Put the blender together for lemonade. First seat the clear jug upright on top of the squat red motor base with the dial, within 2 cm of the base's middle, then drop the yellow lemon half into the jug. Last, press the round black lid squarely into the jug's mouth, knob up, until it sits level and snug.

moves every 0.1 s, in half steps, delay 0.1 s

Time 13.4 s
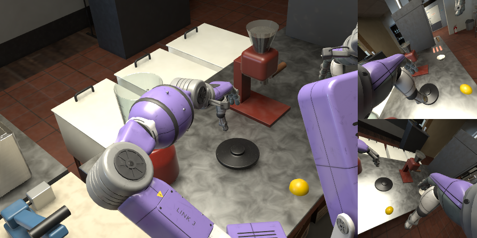C539 R579642445500600500499500600096t515488623i521606624m504606625r487607622e641633405 L522671462526596514460524412074t515498625i521409625m504409625r487408622e463624368

L583572494491506496500e529504550
L583572494489506498500e531510556
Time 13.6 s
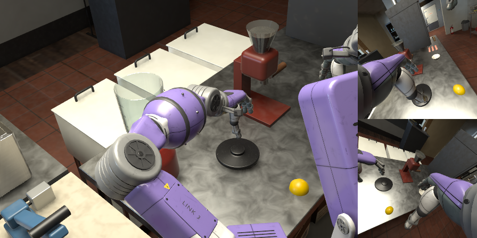C539 R579642445500600500499500600096t515488623i521606624m504606625r487607622e641633405 L531678461528596510458521412074t515498625i521409625m504409625r487408622e466624373

L584570495489508498500e532516561
L584572495489508498500e532524564
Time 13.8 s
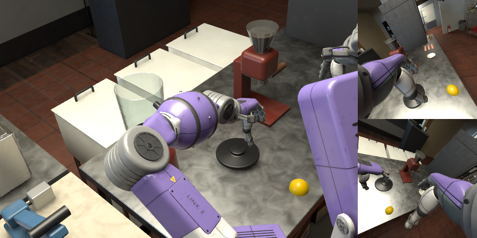C539 R579642445500600500499500600096t515488623i521606624m504606625r487607622e641633405 L539686461528596505456518412074t515498625i521409625m504409625r487408622e470624379

L584572495491506496500e537528564
L581574496491506496500e537536564
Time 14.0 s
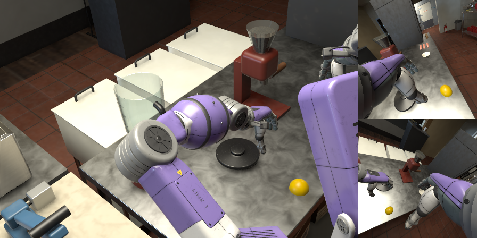C539 R579642445500600500499500600096t515488623i521606624m504606625r487607622e641633405 L548693460529596501453515413074t515498625i521409625m504409625r487408622e473627385

L580576495489508498500e536548566
L573582497489508498500e524572566
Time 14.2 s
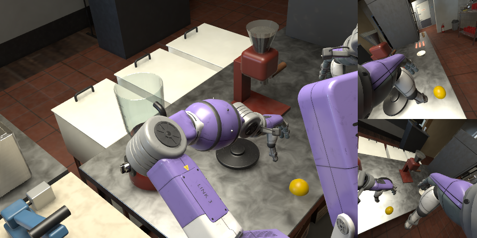C539 R579642445500600500499500600096t515488623i521606624m504606625r487607622e641633405 L557701459530595496451512413074t515498625i521409625m504409625r487408622e477630392

L563588498489506498500e514600564
L552592498491506496500e506612554
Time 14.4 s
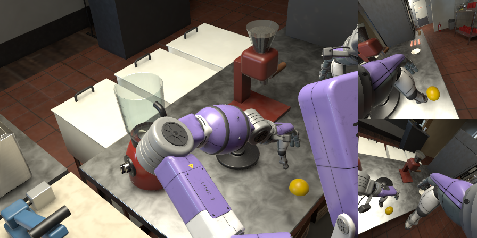C539 R579642445500600500499500600096t515488623i521606624m504606625r487607622e641633405 L564709459530595492449509414074t515498625i521409625m504409625r487408622e480637399

Re500500500 L537586498492506497500e501614539
L523568498494504498500e501590524
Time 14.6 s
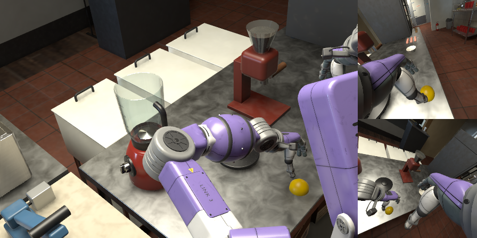C539 R579642445500600500499500600096t515488623i521606624m504606625r487607622e641634405 L570721458530594487447505416074t515498625i521409625m504409625r487408622e481654407

L511544502e500560512
L504524500e500530504
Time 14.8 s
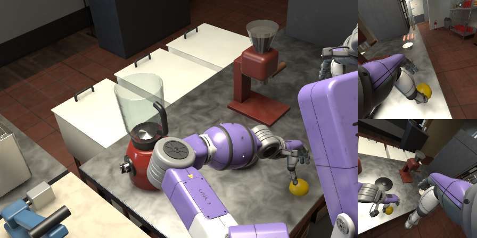C539 R579642445500600500499500600096t515488623i521606624m504606625r487607622e641633405 L571725458530594485446504416074t515498625i521409625m504409625r487408622e481658408

L502512501e499516502
hold
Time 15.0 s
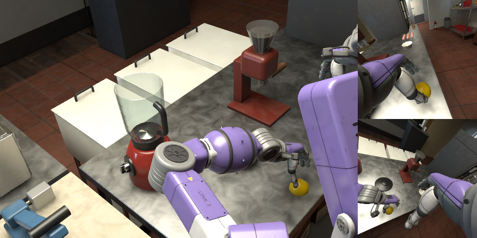C539 R579642445500600500499500600096t515488623i521606624m504606625r487607622e641633405 L572727458531594485446504416074t515498625i521409625m504409625r487408622e481662408

L500500500500502500500
hold
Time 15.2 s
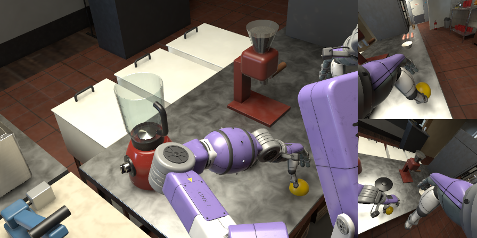C539 R579642445500600500499500600096t515488623i521606624m504606625r487607622e641634405 L572728458531594485446504416074t515498625i521409625m504409625r487408622e481663408

L500500500
L500504500
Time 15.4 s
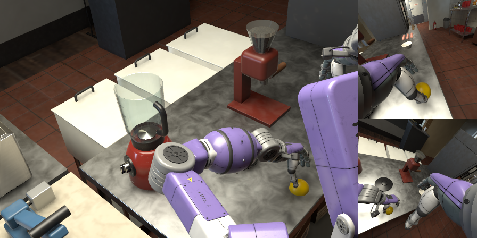C539 R579642445500600500499500600096t515488623i521606624m504606625r487607622e641634405 L572727458531594485446504416074t515498625i521409625m504409625r487408622e481663408

L500516500
L500528500e499526502
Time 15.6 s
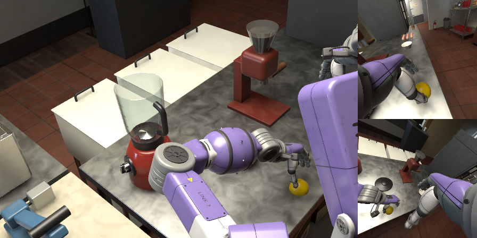C539 R579642445500600500499500600096t515488623i521606624m504606625r487607622e641634405 L572729458530594485446504416074t515498625i521409625m504409625r487408622e482663408

L501542498e499538502
L500548500e499546502
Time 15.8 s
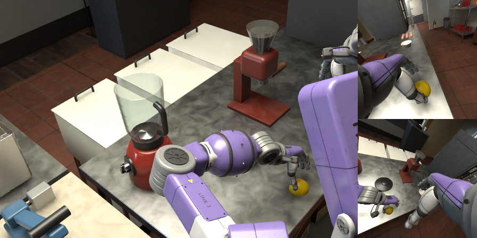C539 R579642445500600500499500600096t515488623i521606624m504606625r487607622e641633405 L572731458530594485446504416074t515498625i521409625m504409625r487408622e482665409

L500546500e500544500
L500536500e500536500
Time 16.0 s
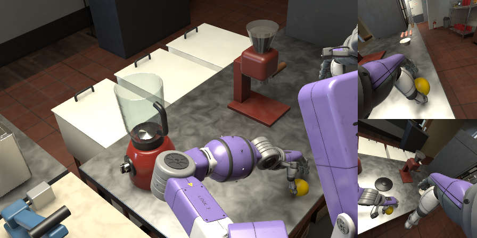C539 R579642445500600500499500600096t515488623i521606624m504606625r487607622e641633405 L572737458530594485446504416074t515498625i521409625m504409625r487408622e482669409

L500518500
hold
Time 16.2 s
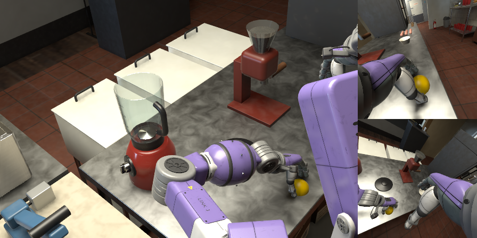C539 R579642445500600500499500600096t515488623i521606624m504606625r487607622e641634405 L572740458531594485446504416074t515498625i521409625m504409625r488408621e482674409

L500502500
hold
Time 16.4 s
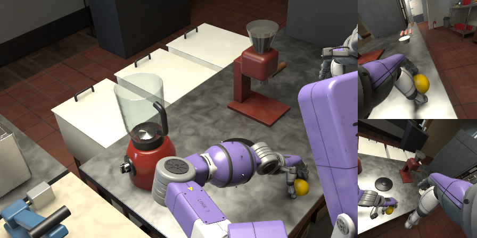C539 R579642445500600500499500600096t515488623i521606624m504606625r487607622e641633405 L572740458531594485446505416074t515498625i521409625m504409625r488409621e481674409

Lt500498500i500503500m500503500r500503500
Lt500493500i500508500m500508500r500508500
Lt500489500i500512500m500512500r500512500
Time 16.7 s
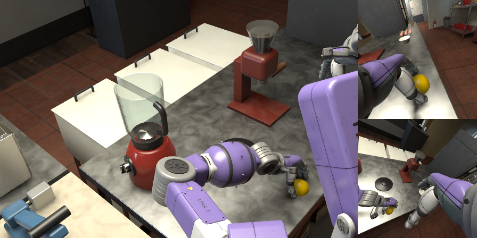C539 R579642445500600500499500600096t515488623i521606624m504606625r487607622e641633405 L572740458531594485446505416071t515497625i521411625m504411626r488409621e482674409

Lt500489500i500512500m500512500r500513500
Lt500490500i500510500m500507500r499512500
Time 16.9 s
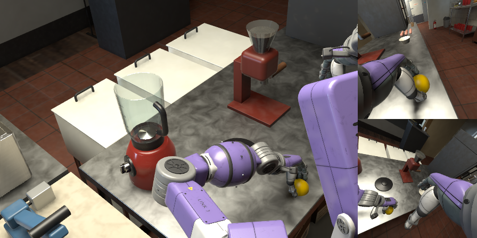C539 R579642445500600500499500600096t515488623i521606624m504606625r487607622e641633405 L572740458531594486446505416052t515488625i521421625m504421626r488418621e482674409

Lt500491500i500505500m500502500r499505500
Lt500495499m500502499r500506500
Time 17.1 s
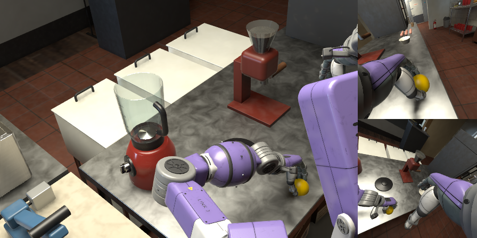C539 R579642445500600500499500600096t515488623i521606624m504606625r487607622e641633405 L572740458531594486446505416049t515487625i521423626m504422626r488423621e482674409

Lt501482497i500511498m500507498r500504501
Lt502469493i499518496m501511497
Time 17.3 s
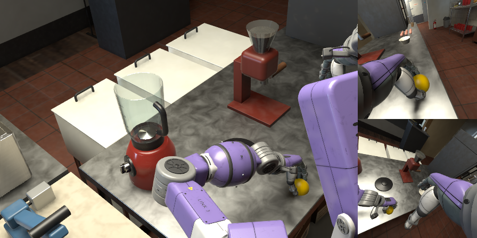C539 R579642445500600500499500600096t515488623i521606624m504606625r487607622e641633405 L572740458531594486446505416048t515486624i521423626m504422625r488424621e482674409

Lt503466491i499520495m501511497r500502500
L499502497t503464490i499523494m501514497r500503500
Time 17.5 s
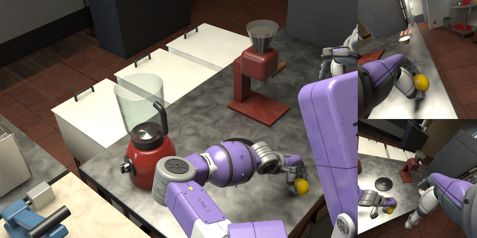C539 R579642445500600500499500600096t515488623i521606624m504606625r487607622e641633405 L572739458531594486446505416045t515484624i521424625m504423625r488425622e482674409

L499486497498496499500t503467491m500515497r500506500e500484500
L498464499498494499500t503469492i500522495m500514497e497464498
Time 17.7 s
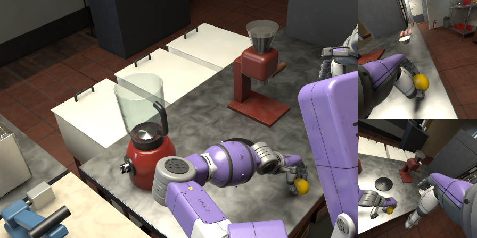C539 R579642445500600500499500600096t515488623i521606624m504606625r487607622e641633405 L572739458531594486446505416044t515483624i521425625m504424625r488426622e482674409

L489434502498490499500t503473493i500518496m500512497r500504500
L475416505497486501500t502478495i500515497m501509498
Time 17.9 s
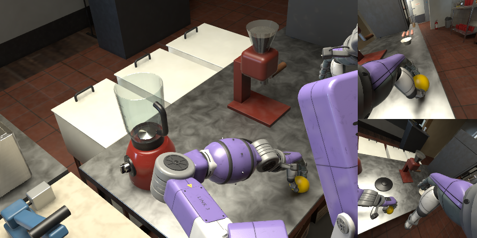C539 R579642445500600500499500600096t515488623i521606624m504606625r487607622e641633405 L571733458532594486449505414043t515484624i521425625m504425626r488431622e480668408

L456408509500484500500t502486498i499510499m501506499
L439410513500484500500
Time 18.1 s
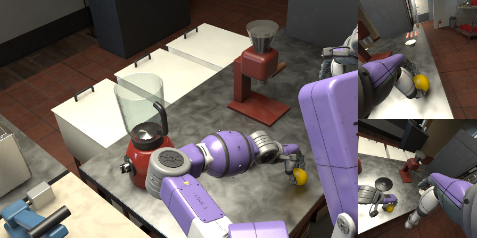C539 R579642445500600500499500600096t515488623i521606624m504606625r487607622e641633405 L568726459532594487453504412044t515484624i521425625m504425626r488431622e479665407

L428416515500484500500i499510498e452464460
L424416518500484500500t501487498i500508498e454474461
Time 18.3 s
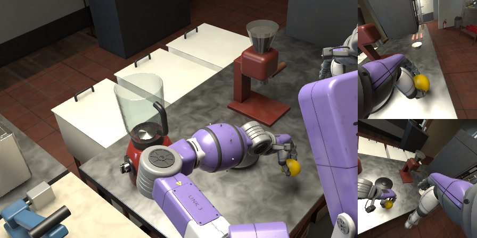C539 R579642445500600500499500600096t515488623i521606624m504606625r487607622e641633405 L560714461533594490460505409045t516485625i521425626m504425626r488431622e472659401

L423420517499484502500t501486498i500509498
L423418517500484500500t501483497i500510498m500506498
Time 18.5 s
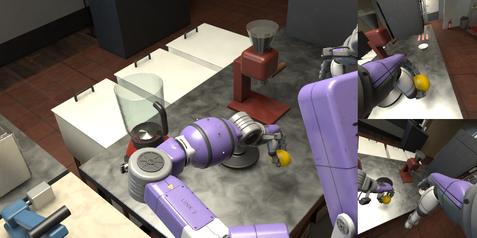C539 R579642445500600500499500600096t515488623i521606624m504606625r487607622e641634405 L554708462534594492464505407045t516486625i521425625m504425626r488431622e470658399

L423420517500484500500t501480497i499512498m500507498
L424420518500486500500t501478496i499513498m500508498
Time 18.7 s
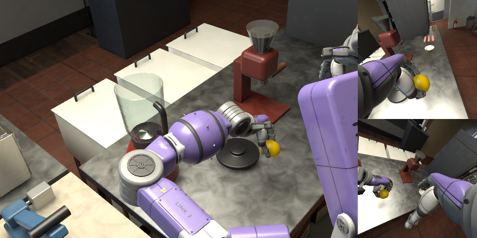C539 R579642445500600500499500600096t515488623i521606624m504606625r487607622e641633405 L546700464534594494469505405045t516485624i522425625m504425626r488431622e466655395

L426420519499486502500t501477496
L424420518499484502500
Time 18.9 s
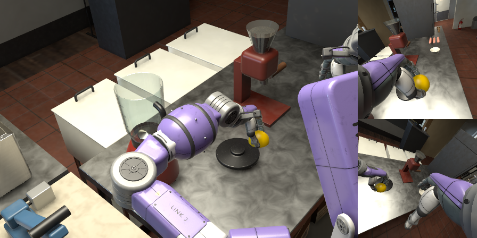C539 R579642445500600500499500600096t515488623i521606624m504606625r487607622e641633405 L536690467534594496475505403045t515485624i521425626m504425626r488431622e462651390

L423418517500484500500t502479496
L425420516500484500500t502480496e490484479
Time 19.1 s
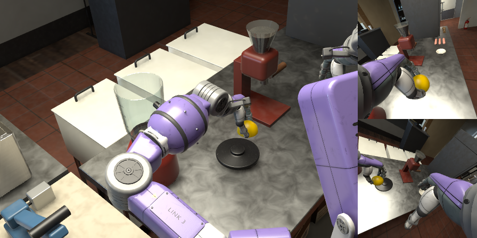C539 R579642445500600500499500600096t515488623i521606624m504606625r487607622e641633405 L530683468534594497480504402045t515485624i521425626m504425626r488431622e461650388

L421418518500484500500t502481497i499512498m500507498e494488487
L423420519499484502500
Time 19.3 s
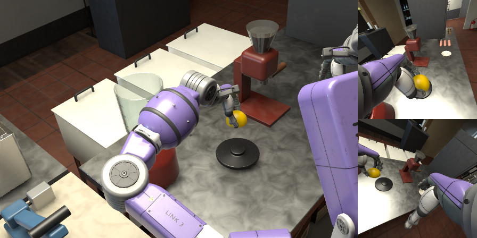C539 R579642445500600500499500600096t515488623i521606624m504606625r487607622e641633405 L522675470535594499485504401045t515485624i521425626m504425626r488431622e460648386

L424420518499484502500t501482497
L425418516500482500500
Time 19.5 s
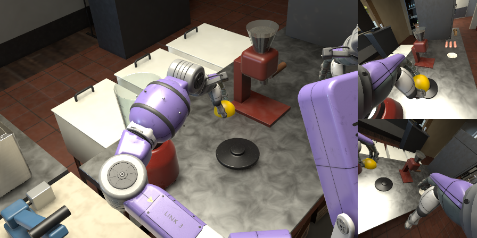C539 R579642445500600500499500600096t515488623i521606624m504606625r487607622e641633405 L514667472535594501491504400045t516485624i521425626m503425626r488431622e460647385

L423424517500484500500
L419424519502484501500
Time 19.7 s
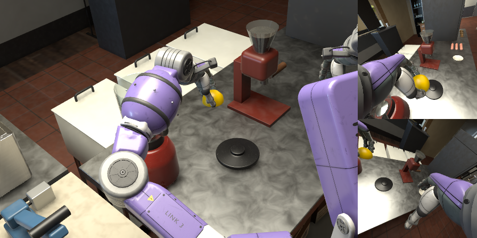C539 R579642445500600500499500600096t515488623i521606624m504606625r487607622e641633405 L506658473535594503497504400045t516485624i521425626m503425626r488431622e461644384

L413436520502484501500
L408448521500482500500
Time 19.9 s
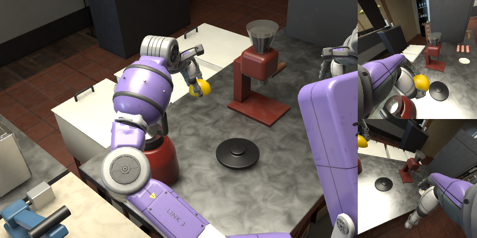C539 R579642445500600500499500600096t515488623i521606624m504606625r487607622e641633405 L498651476535594505503504400045t516485624i521425626m503425626r488431622e462641384

L399464523499482502500
L393478526501482503500
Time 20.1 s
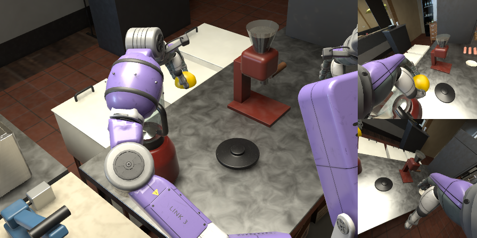C539 R579642445500600500499500600096t515488623i521606624m504606625r487607622e641633405 L485645479534594507511504401045t516485624i521425626m503425626r488431622e465637386

L393494526501482503500
L395506525500484500500
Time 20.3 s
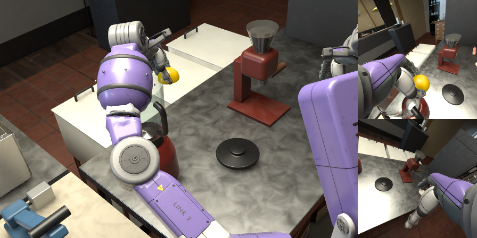C539 R579642445500600500499500600096t515488623i521606624m504606625r487607622e641633405 L477644481534594509515504401045t516485624i521425626m503425626r488431622e467637387

L407526523500484500500
L426542519502488501500
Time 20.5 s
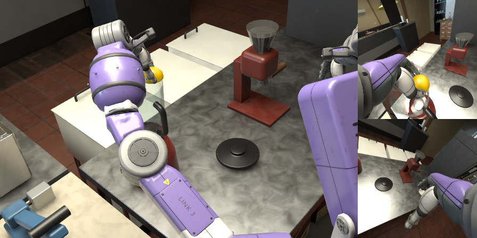C539 R579642445500600500499500600096t515488623i521606624m504606625r487607622e641633405 L466645483534594511520504402045t516485624i521425626m503425626r488431622e470636390

L456544512501492503500
L482536505
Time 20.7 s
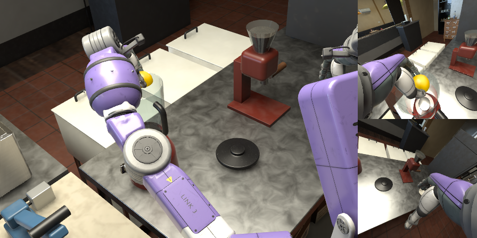C539 R579642445500600500499500600096t515488623i521606624m504606625r487607622e641633405 L459650485533594512524504403045t516485624i521425626m503425626r488431622e472638393

L497524501
L498512499
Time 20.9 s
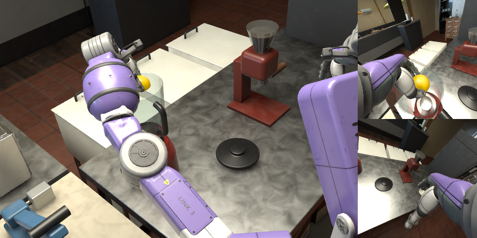C539 R579642445500600500499500600096t515488623i521606624m504606625r487607622e641633405 L458653485532594512525504403045t516485624i521425626m503425626r488431622e470640392

L500504500t500482497i500511497
hold
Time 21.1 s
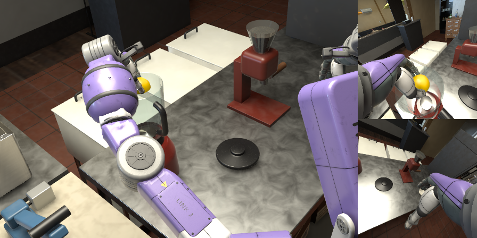C539 R579642445500600500499500600096t515488623i521606624m504606625r487607622e641633405 L458654485532594512525504403045t516485624i521425626m503425626r488431622e468641391

hold
Lt500480496i500512498m501507498
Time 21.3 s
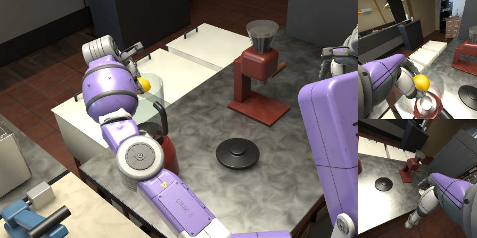C539 R579642445500600500499500600096t515488623i521606624m504606625r487607622e641633405 L458654485532594512525504403045t515485624i521425625m503425626r488431622e468641391

Lt500484498i500510499m501506499
Lt500495500i500503500m500502500
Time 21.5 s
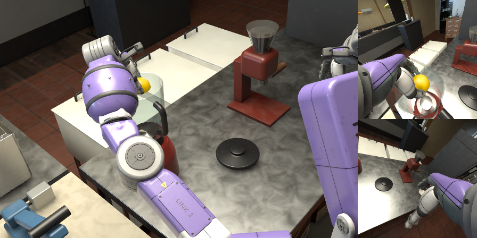C539 R579642445500600500499500600096t515488623i521606624m504606625r487607622e641633405 L458654485532594512525504403045t514485624i521425625m504425626r488431622e468641391

Lt501501500i500499500m499500500r500499500
Lt501501500m499499500r500498500
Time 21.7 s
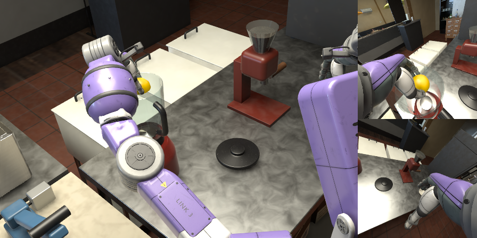C539 R579642445500600500499500600096t515488623i521606624m504606625r487607622e641633405 L458654485532594512525504403047t514486625i521425626m504424626r488431622e468641391

Lt501501500i500498500m500498500r500497500
Lt500501500i500498500m500498500r500497500
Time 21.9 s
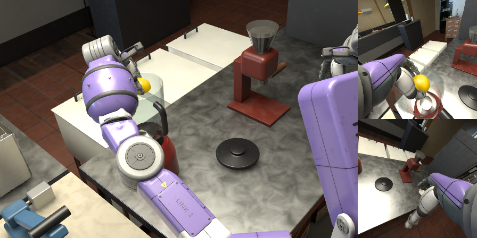C539 R579642445500600500499500600096t515488623i521606624m504606625r487607622e641633405 L458654485532594512525504403049t515488625i521423626m503423626r488430622e468641391

Lt500504500i499494500m500494500r500493500
Li500493500m501493500r500488500
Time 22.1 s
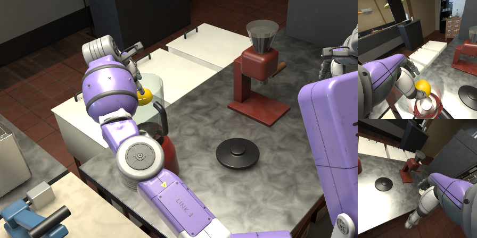C539 R579642445500600500499500600096t515488623i521606624m504606625r487607622e641633405 L458654485532594512525504403051t515488625i521422626m503422626r488428622e468641391

Lr500488500
Lt500501500m501498499
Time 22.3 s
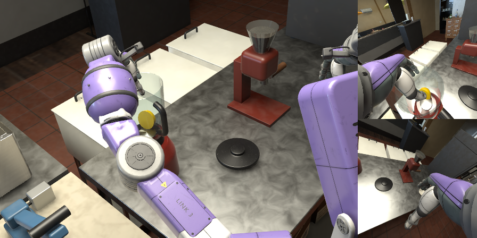C539 R579642445500600500499500600096t515488623i521606624m504606625r487607622e641633405 L458654485532594512525504403059t515491625i521417626m504417626r488420622e468641391

Lt500499500
Lt500499500
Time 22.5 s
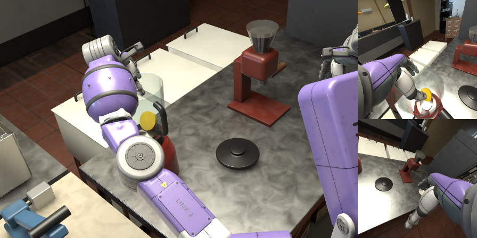C539 R579642445500600500499500600096t515488623i521606624m504606625r487607622e641633405 L458654485532594512525504403060t515491625i521416626m504416625r488415622e468641391

hold
hold
L502482501500502500500t500503500i500497500m500497500r500497500
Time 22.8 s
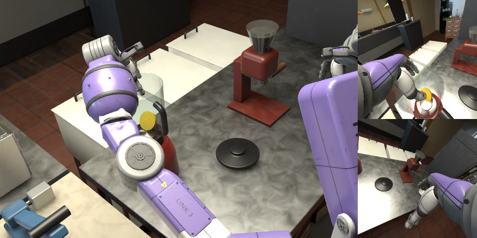C539 R579642445500600500499500600096t515488623i521606624m504606625r487607622e641633405 L458654485532594512525504403060t515491625i521416626m504416625r488415622e468641391

L511464502
L543460507502504501500
